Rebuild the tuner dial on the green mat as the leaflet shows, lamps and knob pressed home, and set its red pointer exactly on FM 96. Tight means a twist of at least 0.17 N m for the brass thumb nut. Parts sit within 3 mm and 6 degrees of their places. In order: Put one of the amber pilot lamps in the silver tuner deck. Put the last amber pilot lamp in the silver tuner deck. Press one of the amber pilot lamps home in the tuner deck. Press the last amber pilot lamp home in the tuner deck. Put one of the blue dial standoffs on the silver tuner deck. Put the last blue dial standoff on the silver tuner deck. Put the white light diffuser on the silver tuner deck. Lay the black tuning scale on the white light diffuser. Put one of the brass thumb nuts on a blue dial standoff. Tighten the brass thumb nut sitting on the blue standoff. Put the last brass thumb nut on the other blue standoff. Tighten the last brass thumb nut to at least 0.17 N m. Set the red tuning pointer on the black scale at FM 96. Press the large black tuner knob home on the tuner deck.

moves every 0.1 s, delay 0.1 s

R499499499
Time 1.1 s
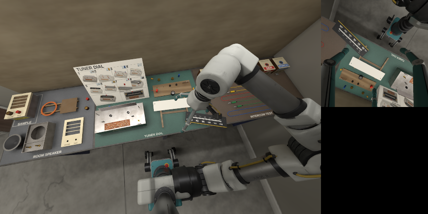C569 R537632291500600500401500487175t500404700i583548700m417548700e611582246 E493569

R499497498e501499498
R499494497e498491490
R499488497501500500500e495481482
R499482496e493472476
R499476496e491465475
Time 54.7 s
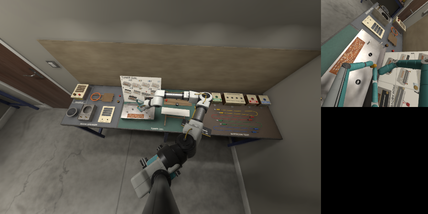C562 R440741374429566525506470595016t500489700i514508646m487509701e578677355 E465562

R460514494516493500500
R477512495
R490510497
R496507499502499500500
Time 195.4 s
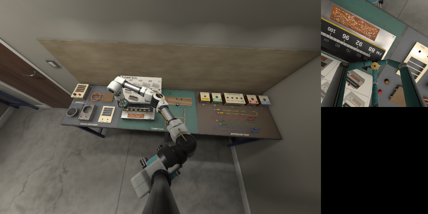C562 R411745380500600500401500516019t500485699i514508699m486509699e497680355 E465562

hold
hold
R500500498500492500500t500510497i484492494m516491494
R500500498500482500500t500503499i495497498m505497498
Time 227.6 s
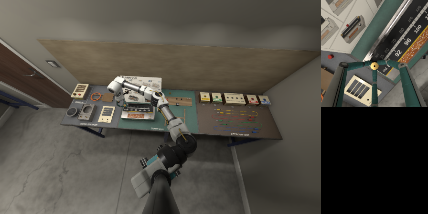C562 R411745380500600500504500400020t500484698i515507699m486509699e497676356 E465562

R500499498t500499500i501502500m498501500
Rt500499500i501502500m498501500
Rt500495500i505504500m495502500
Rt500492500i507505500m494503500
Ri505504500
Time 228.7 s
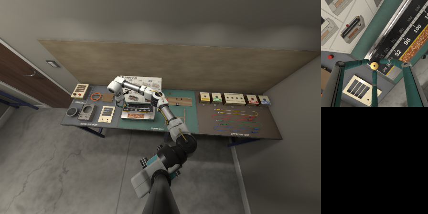C562 R411745380500600500503500400038t500474700i522513699m478513699e497676356 E465562

R500494498t500507498i492496498m507496498
R504489499t500516495i481489493m518489494
R510483501t500499500i501500500m499500500
R525479506501501500500t500494502
R542476510i511506504m492505503
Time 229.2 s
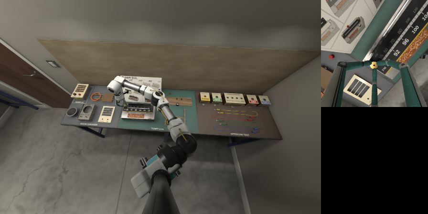C562 R413742381500600500503500400022t500481698i514508697m485509698e500675358 E465562

R559475515502502500500i504502501m497502501
R572475518
R579475520502502499500
R582475520502502499500
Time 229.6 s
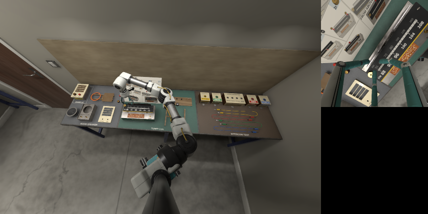C562 R431735386500600502501502400036t500476699i521512700m479512700e521673364 E465562

R583474520502502499500
R583474520502503500500
R583476521
R583478522502503499500
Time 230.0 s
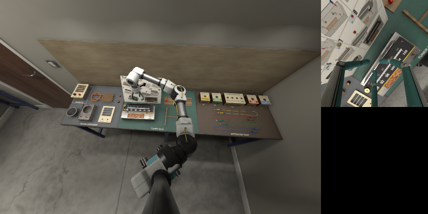C562 R457727393500600505499505400036t500476699i521512700m479512700e544670366 E465562

R582483525
R582488528502502499500
R582493532502502499500
R582496534502503500500
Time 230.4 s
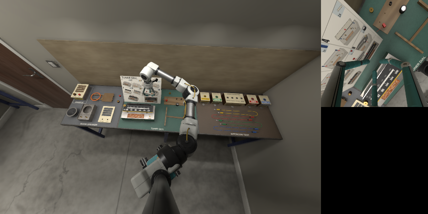C562 R482722402500600507496507400036t500476699i521512700m479512700e565667362 E465562

R581500536502503500500
R577505536502503499500
R568519535503502499500
R556533534503502499500
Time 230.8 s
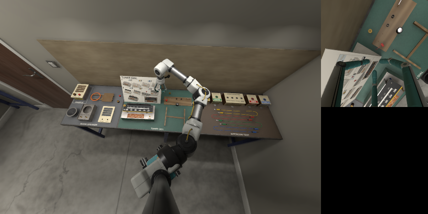C562 R507723414500600508493508401036t500476699i521512700m479512700e579666356 E465562

R544551533503502500500
R534563533503502500500
R528572532503503500500
R525573531
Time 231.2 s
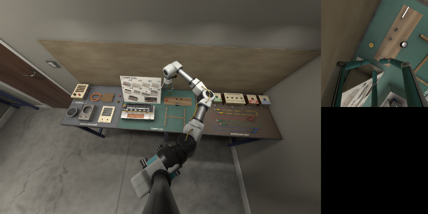C563 R521739426500599511491511401036t500476699i521512700m479512700e583671354 E465562

R522568527503502500500
R518558522503502500500
R512543514
R507528508
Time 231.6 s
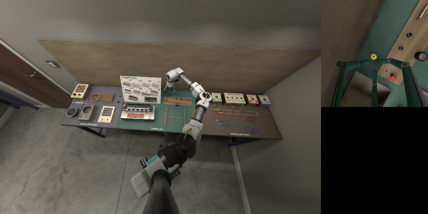C563 R528761435501599513489513401036t500476699i521512700m479512700e580677354 E465562

R503516503
R501509500
hold
hold
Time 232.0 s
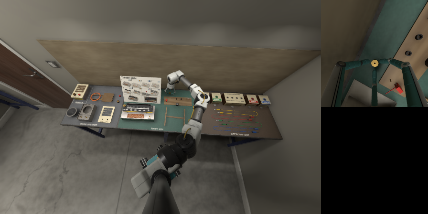C563 R529767436501599514488514402036t500476699i521512700m479512700e579679354 E465562

hold
R500499498
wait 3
R499502499
R500506499
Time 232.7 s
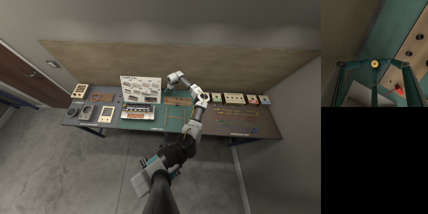C563 R529767437501599514488514402036t500476699i521512700m479512700e579679354 E465562

R500509499
R500509499
hold
hold
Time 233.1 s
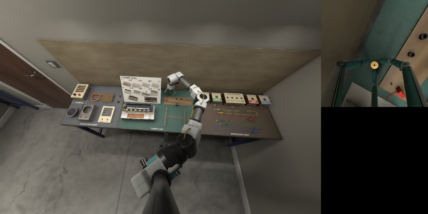C563 R529770437501599514488514402036t500476699i521512700m479512700e578680354 E465562

hold
Rt500503500i497499500m502498500
Rt500508500i493496500m507496500
Rt500502499i497499499m503498499
Rt500506498i491495497m509495497
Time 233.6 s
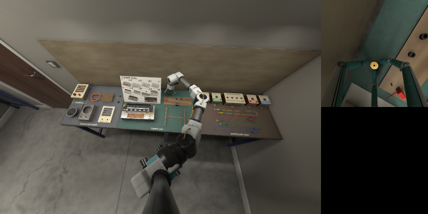C563 R529771437501599514488514402026t500481699i517510700m483510700e578680354 E465562

Rt500511497i485492495m514492495
Rt500515496i483490494m517490494
hold
Rt500512496i484491494
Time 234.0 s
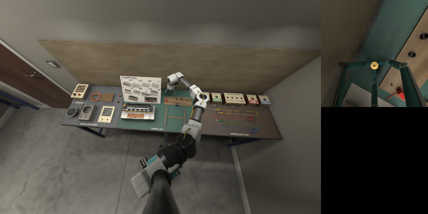C563 R529771437501599514488514402020t500484698i514508698m486508698e578680354 E465562

hold
hold
Rm516491494
hold
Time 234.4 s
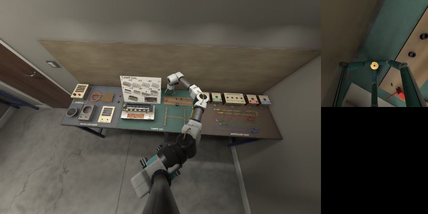C563 R529771437501599514488514402019t500484698i514508698m486508698e578680354 E465562

R500497498
R500495498
R500490496
R500485493
R501479484
